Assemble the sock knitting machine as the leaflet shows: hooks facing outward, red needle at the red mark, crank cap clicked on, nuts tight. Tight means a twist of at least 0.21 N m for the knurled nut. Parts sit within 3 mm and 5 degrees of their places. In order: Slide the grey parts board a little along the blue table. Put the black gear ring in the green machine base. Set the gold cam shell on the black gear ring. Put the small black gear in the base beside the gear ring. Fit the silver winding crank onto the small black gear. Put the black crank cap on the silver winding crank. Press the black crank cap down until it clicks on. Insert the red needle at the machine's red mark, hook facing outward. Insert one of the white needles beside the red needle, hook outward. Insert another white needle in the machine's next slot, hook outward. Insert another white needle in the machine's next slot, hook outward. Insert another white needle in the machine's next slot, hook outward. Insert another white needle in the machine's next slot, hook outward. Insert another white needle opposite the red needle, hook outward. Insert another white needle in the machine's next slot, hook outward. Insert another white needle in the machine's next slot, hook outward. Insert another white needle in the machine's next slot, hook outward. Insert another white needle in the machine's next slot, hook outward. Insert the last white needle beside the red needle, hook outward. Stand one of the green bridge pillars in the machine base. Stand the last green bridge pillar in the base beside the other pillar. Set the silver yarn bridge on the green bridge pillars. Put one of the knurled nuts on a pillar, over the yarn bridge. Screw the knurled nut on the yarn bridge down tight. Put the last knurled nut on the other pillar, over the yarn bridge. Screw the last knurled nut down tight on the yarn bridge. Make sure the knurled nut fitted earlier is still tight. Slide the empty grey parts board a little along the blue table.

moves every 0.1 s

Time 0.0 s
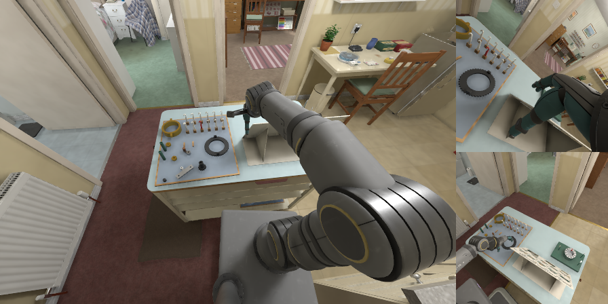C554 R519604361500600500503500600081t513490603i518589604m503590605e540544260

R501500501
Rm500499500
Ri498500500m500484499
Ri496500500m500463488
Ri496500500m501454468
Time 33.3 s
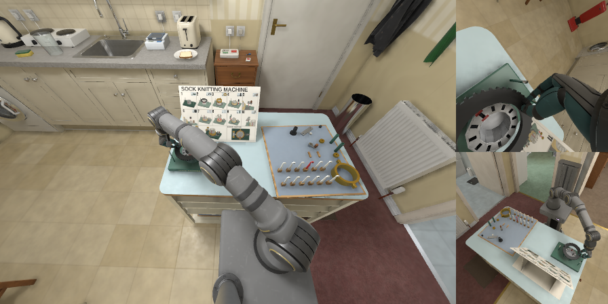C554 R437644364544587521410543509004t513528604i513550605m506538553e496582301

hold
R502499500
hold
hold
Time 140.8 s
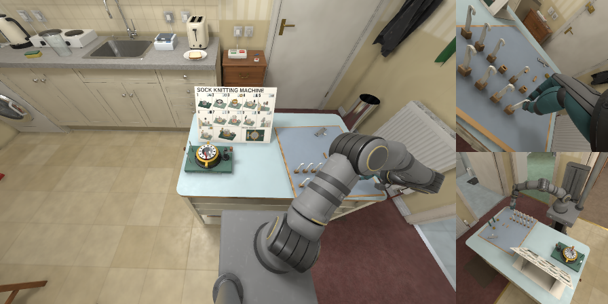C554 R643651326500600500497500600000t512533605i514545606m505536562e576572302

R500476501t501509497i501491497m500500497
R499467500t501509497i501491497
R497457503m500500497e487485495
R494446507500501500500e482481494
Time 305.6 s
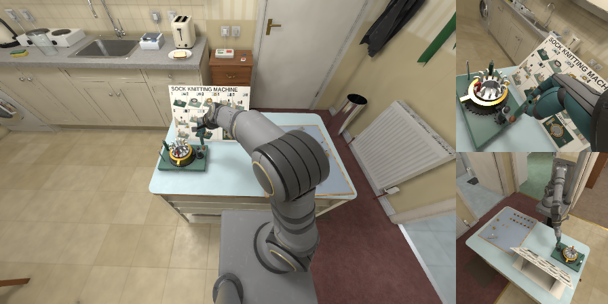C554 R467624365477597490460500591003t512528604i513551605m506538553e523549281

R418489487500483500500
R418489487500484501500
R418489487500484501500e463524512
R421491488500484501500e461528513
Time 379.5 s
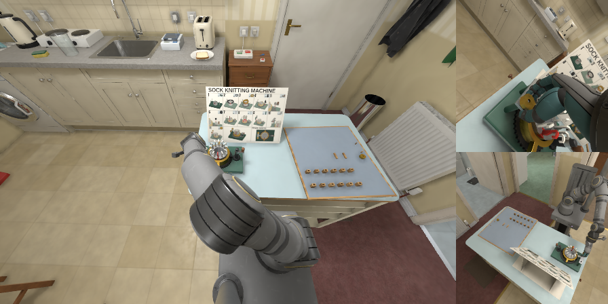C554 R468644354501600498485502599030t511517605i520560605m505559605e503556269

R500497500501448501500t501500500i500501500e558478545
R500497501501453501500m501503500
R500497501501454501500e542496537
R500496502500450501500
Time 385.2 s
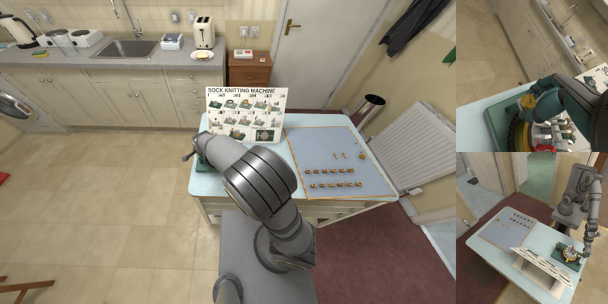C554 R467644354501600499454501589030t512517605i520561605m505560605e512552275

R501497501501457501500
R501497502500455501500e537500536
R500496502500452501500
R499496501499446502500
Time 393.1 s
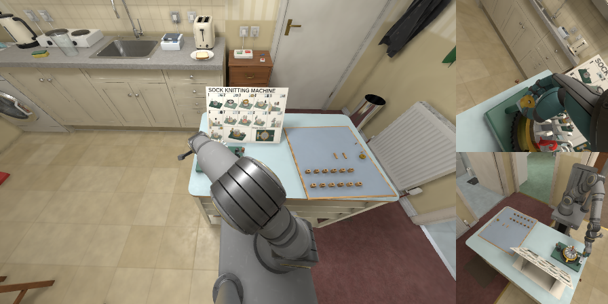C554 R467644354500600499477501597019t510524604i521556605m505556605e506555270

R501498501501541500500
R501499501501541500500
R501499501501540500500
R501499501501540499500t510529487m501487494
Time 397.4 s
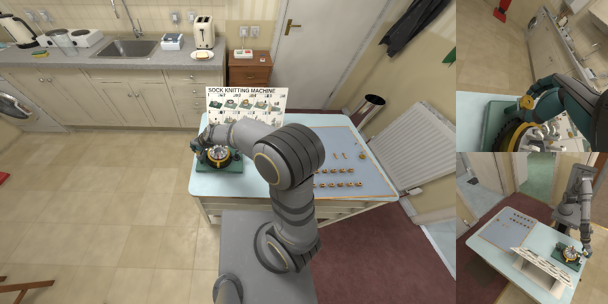C554 R467643354500600500424500565031t513517604i520561605m505562605e524551286

Rt500502500i500498500m500498500
Rt500507500i500493500m500492500
Rt500505500i500496500m500496500
Rt501512498i499495499m500495498
Rt502523492i498489497m499490495
Rt504533484i498483494m499484492
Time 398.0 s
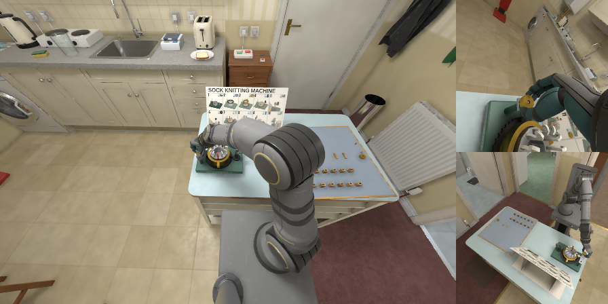C554 R467643354500600500424500565021t513524604i520557605m505557605e524551286

Rt504531485
R501500501500507500500t504532484i498481493m500482492
R501500500500515500500m500482493
R501500500500524500500
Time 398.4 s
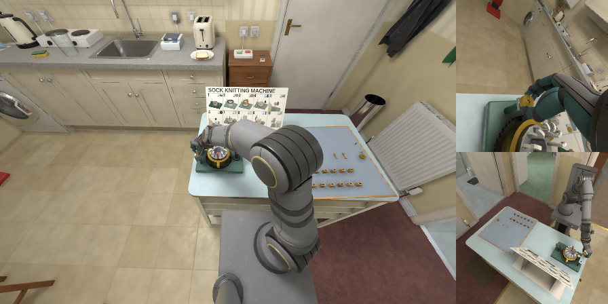C554 R467643354500600500431500572020t513524604i522556605m507557605e523551285

R500501499500529500500
R500500500500533500500
R501500500500535500500
R501500501500536500500
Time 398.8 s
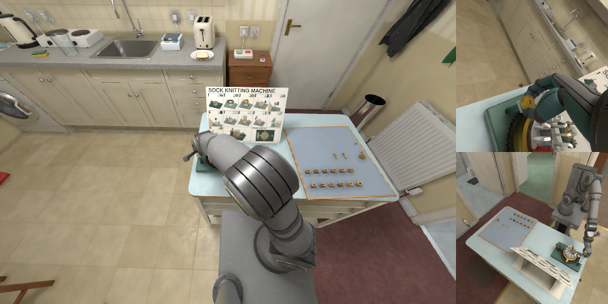C554 R467644354500600499460501592018t506525603i522554604m508558605e512552275

R502499501501535500500t512532485i495484495m497480491
R502498501501526499500e462522469
R502498501t516531485i495485494
Rt517531485i496482493
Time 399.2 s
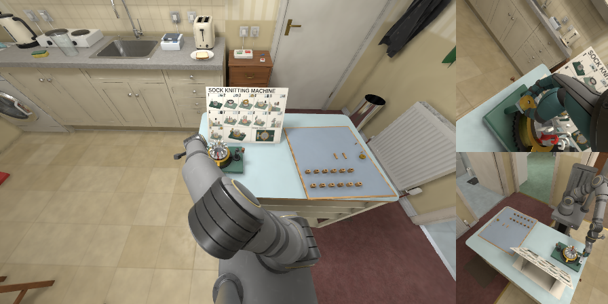C554 R467644354500600500486500599017t504526603i521555605m508556605e500558265

R501499500500503500500
Rt518532484
R501499500
Rt519532484
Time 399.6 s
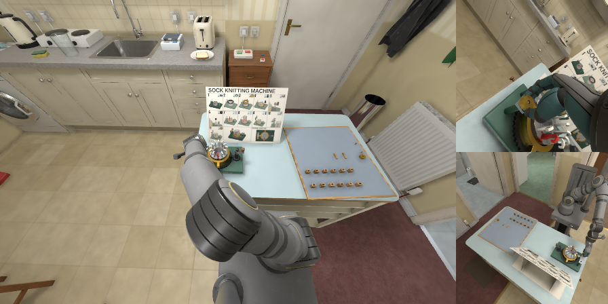C554 R467644354500600500487500599017t505526603i521555605m508556605e499559264

Rt512519494i498490497m497489496
Rt501502500i500499500m500499500
Rt499499500i500501500m501501500
R501499500t500499500i500501500m501501500
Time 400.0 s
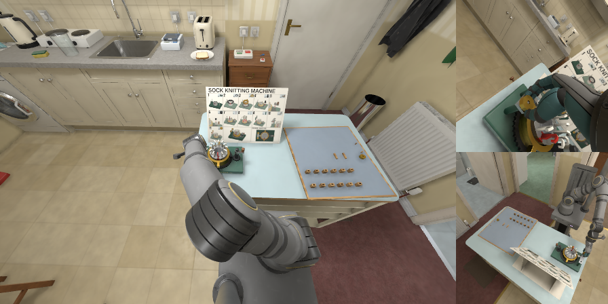C554 R467644354500600500487500599021t504524603i521557605m509558606e499559264

Rt501499500i499502500m500502500
Rt501498500i499502500
Rt504493500i499505499m499505499
Rt506493501i499505500m498504500
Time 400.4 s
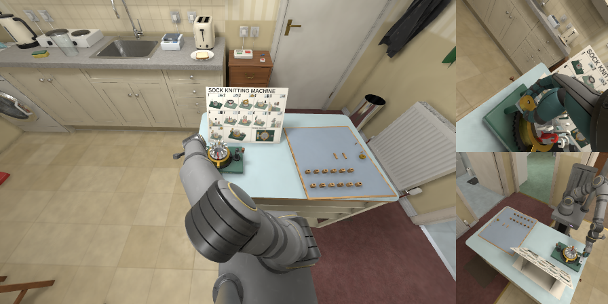C554 R467644354500600500488500599029t506519603i520561605m508562605e499559264

Rt506496501i500502500m498501500
Rt504499501i500499500m498499500
Rt503501501
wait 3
Rt500498500i500502500m500501500
hold
hold
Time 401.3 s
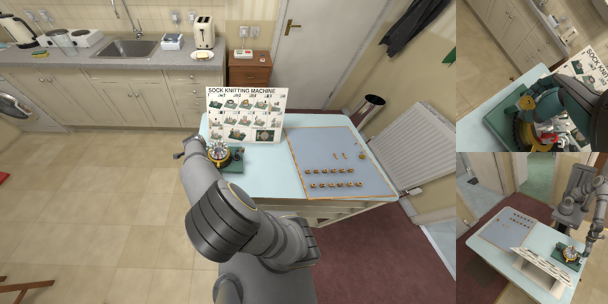C554 R467644354500600500488500599034t512516605i520563605m506563605e499559264

Rm500501500
R501494501t501499500
R502485501
R508478502500501500500
R521476504500503500500
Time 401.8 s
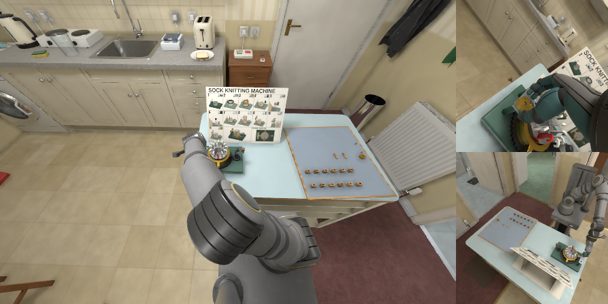C554 R468640354500600500488500599035t513515605i520563605m506563605e500558264

R538480509500506500500
R556489514500509500500
R570497517500511500500
R577503518500513500500
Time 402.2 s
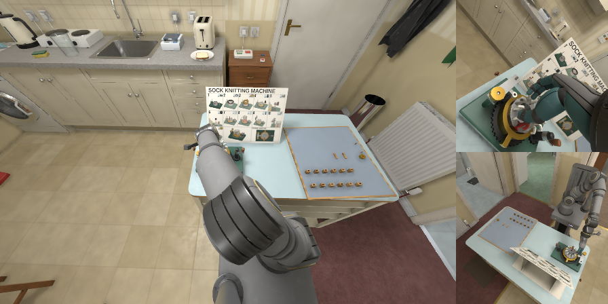C554 R483635358500600500496500600035t513515605i520563605m506563605e507554264

R581506518500513500500
R581507518500513500500
R581507517500513500500
R581507516500514499500
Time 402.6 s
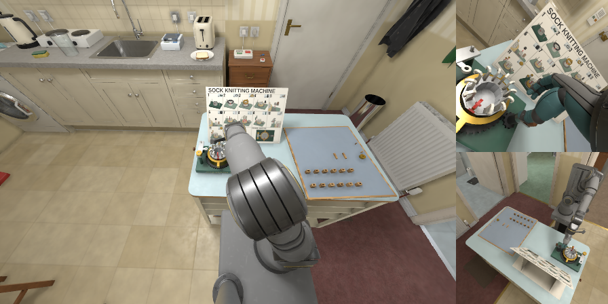C554 R508638363500600500511500599035t513515605i520563605m506563605e514550270

R582507515500514499500
R582507514500514500500
R582507513500514500500
R582507512500513500500
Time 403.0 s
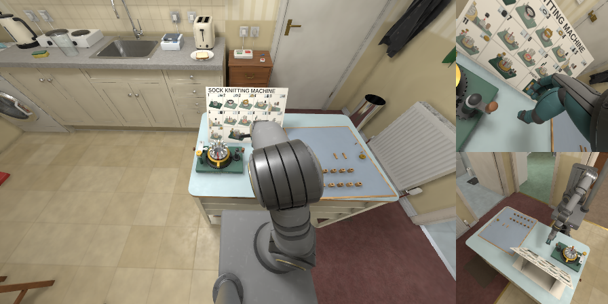C554 R535640368500600500526500597035t513515605i520563605m506563605e521549278

R582507511500513499500
R583508509500514500500
R583508508500514500500
R584508506500515500500
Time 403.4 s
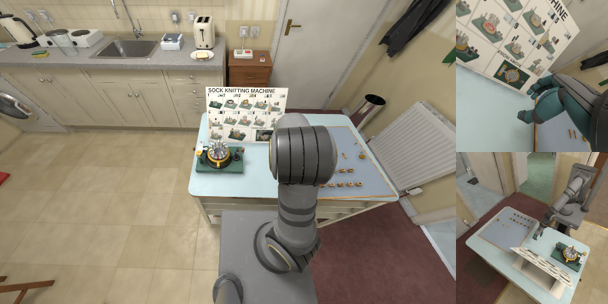C554 R561642371500600500540500592035t513515605i520563605m506563605e530550287

R584507504500515500500e527511528
R584507502500515500500
R583508501500514500500
R583508500501514499500
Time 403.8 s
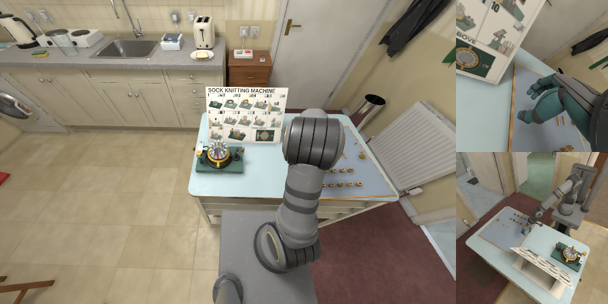C554 R588645372499600499555501584035t513515605i520563605m506563605e539554296

R583508498501514499500
R583508496501514499500
R583508495500515500500
R582508494500515500500
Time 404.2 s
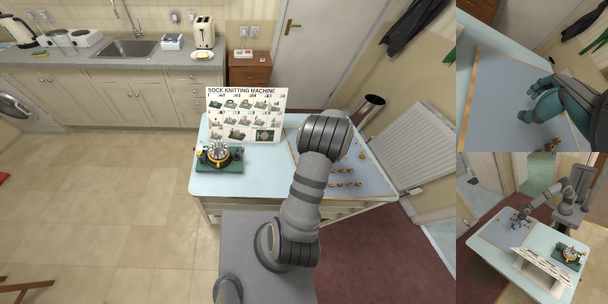C554 R615647371500600500567501574035t513515605i520563605m506563605e551560303

R582508493500515500500
R582508492501514499500
R580510492501514499500
R577513492501514499500
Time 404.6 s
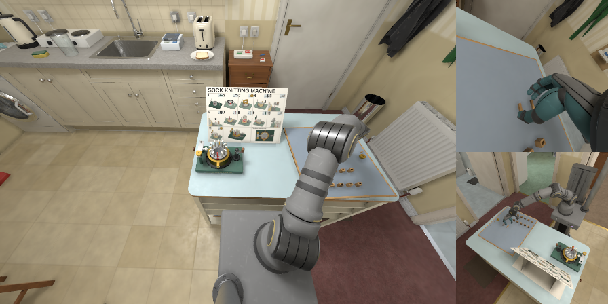C554 R641650369499600500578501562035t513515605i520563605m506563605e564572310

R565518493500512499500
R546522495500508499500
R527521497500505499500
hold
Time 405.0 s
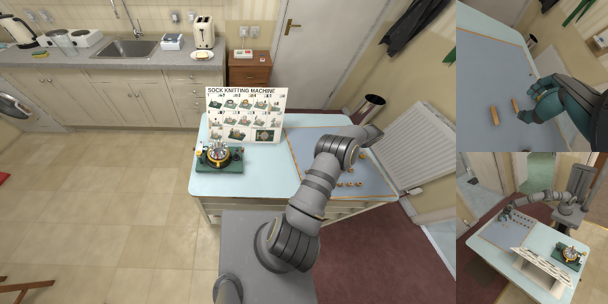C554 R659657366499600499585501553035t513515605i520563605m506563605e575585312

R505506500
hold
hold
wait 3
R499500500
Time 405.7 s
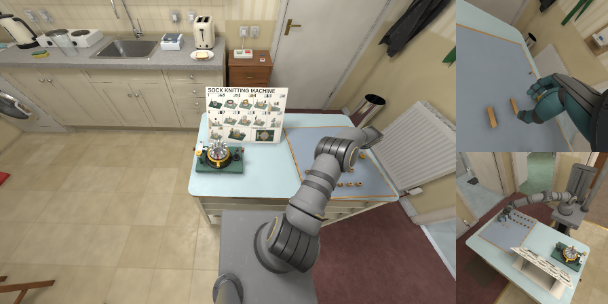C554 R660658366500600500585500552035t513515605i520563605m506563605e576587312

hold
R498500501
R499499501
hold
hold
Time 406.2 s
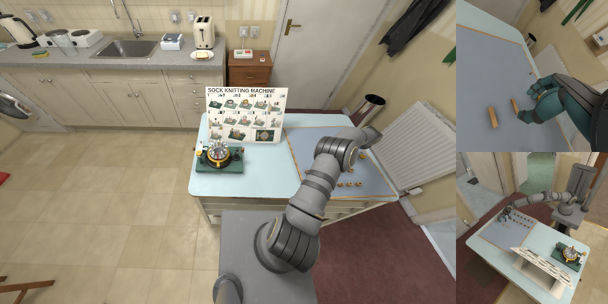C554 R660658367500600500585500552035t513515605i520563605m506563605e575587312

B500497500
B499485500
B499469500
B498457501
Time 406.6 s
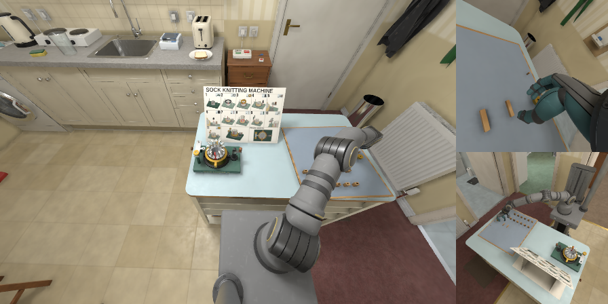C554 R660658367501600500585500552035t513515605i520563605m506563605e577586312

B498454501
B498459501
B499473500
R498499500
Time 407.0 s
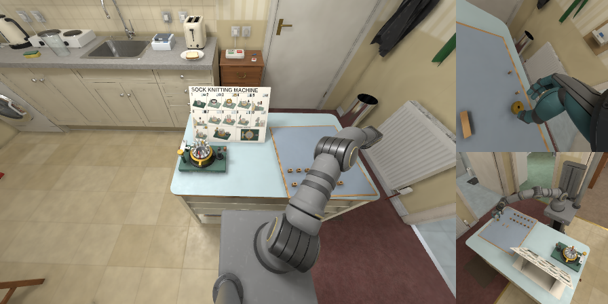C554 R659659367500600500585500552035t513515605i520563605m506563605e574587312

hold
hold
hold
hold
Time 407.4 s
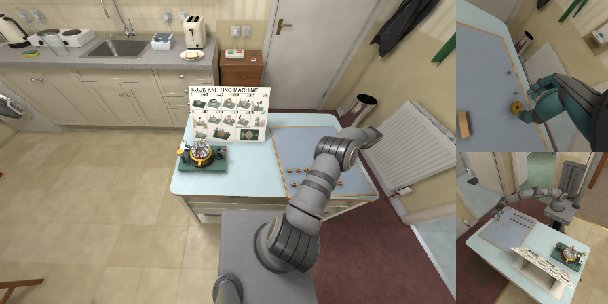C554 R660658367500600500585500552035t513515605i520563605m506563605e575587312

hold
hold
R501509500
R501516499
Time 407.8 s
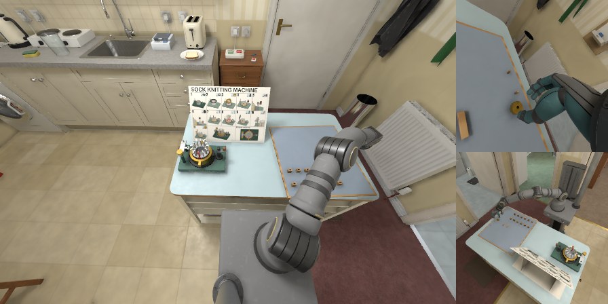C554 R660660367500600500585500552035t513515605i520563605m506563605e575587312

R501517499
hold
hold
hold
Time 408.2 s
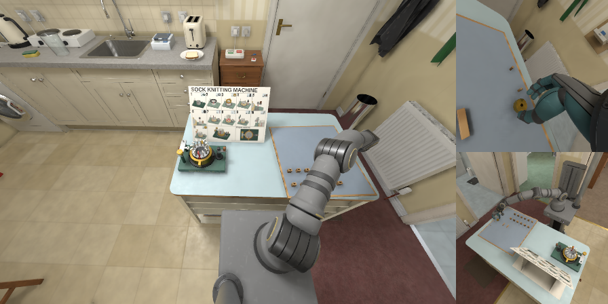C554 R660663366500600500585500552035t513515605i520563605m506563605e576589312

hold
R499505501
R498511501501500500500
R498515501
R499515500
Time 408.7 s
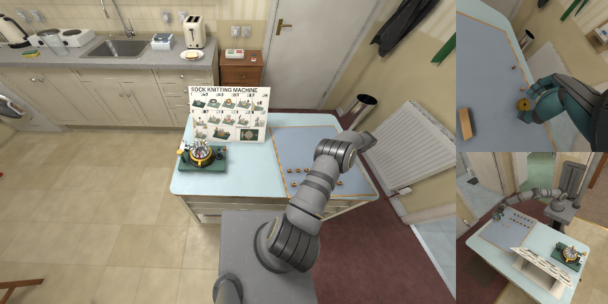C554 R660666367500600500585500553035t513515605i520563605m506563605e577590312

R500511500
hold
hold
hold
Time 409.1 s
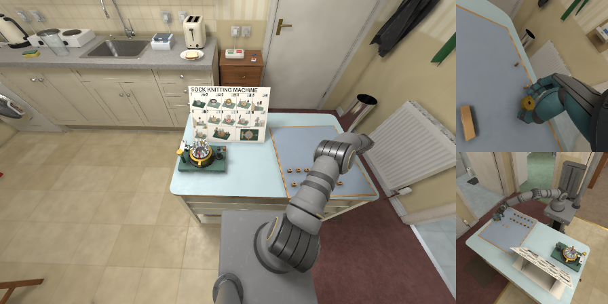C554 R660669367500600500585500552035t513515605i520563605m506563605e577591313

hold
Rt500506500i500495500m500495500
Ri500490500
Rt500506500i500495500m500495500
Rt500505500i500495500m500494500
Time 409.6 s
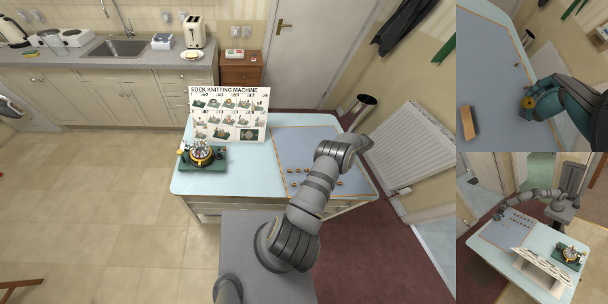C554 R660669367500600500585500552024t513520605i520557605m506558606e577591313

Rt500501500i499500500m500497500
Rt500506499i499497500m500498499
Rt501511497i499495499m500496498
Rt501515496i499493498m499495498
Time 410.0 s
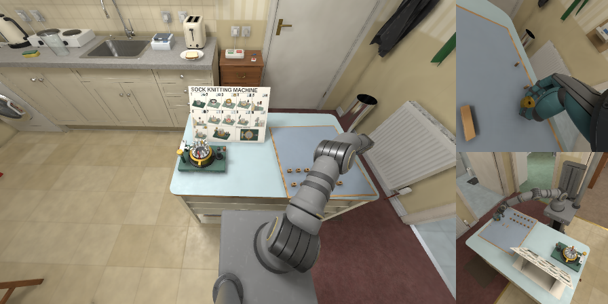C554 R660669367500600500585500552022t513522605i520556606m506557605e577591313

R500493500m499494498
R500480500t501514496i499491498m500493498
R500469500
R500463500
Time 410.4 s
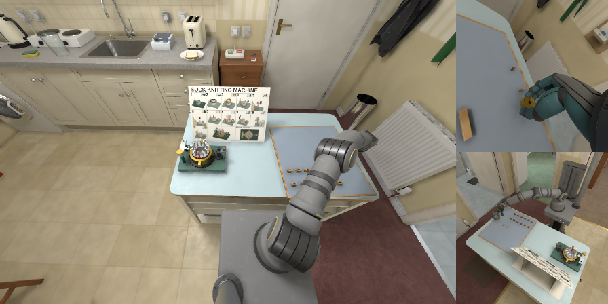C554 R660663367500600501585500552021t513522605i520555606m506557605e576589312

R500469500
R500480500
hold
hold
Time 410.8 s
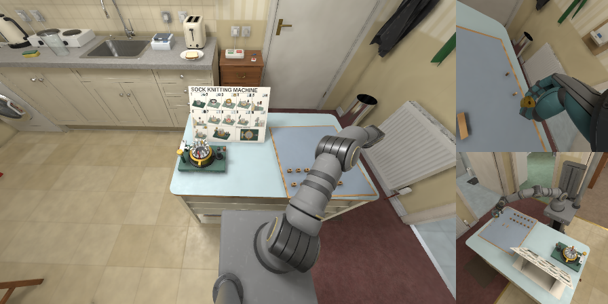C554 R660656367500600500585500552021t513522605i520555606m506557606e575585311

hold
hold
B500503500
B500514500
B501528500
